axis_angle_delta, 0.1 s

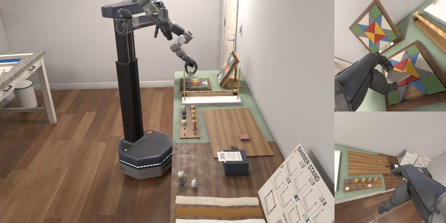R 546 -403 537, 3 0 -100, 100 -9 3, 96, tips 15 -12 123, 21 106 124, 4 106 125, -13 107 122, -28 104 102. L 424 138 118, 0 0 -100, -78 -63 -1, 38, tips 15 -20 124, 24 -73 125, 6 -72 125, -10 -43 56, -22 -42 51. Base. Camera 1623 -1959 1009, -50 73 -46, 83 55 -4

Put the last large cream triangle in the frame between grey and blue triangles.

right position: 0.0 0.0 0.0; thumb: 0.0 0.0 0.0
left position: -3.0 -3.2 -3.2; rotation: -0.05 0.03 -1.00 5.2; gripper: 2.3; thumb: 0.0 -1.1 -0.3; index: -0.1 0.6 -0.1; middle: 0.0 0.5 -0.2; ring: 0.0 0.1 0.0; little: 0.1 0.1 0.1
base: 0.0 0.0 0.0
